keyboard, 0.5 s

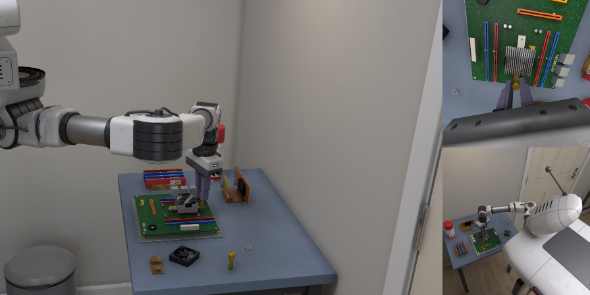R -13 655 1334, 0 100 0, -56 0 83, 15. Base. Camera 725, 2 36 93, 100 -6 0

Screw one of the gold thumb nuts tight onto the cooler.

> e60 x4
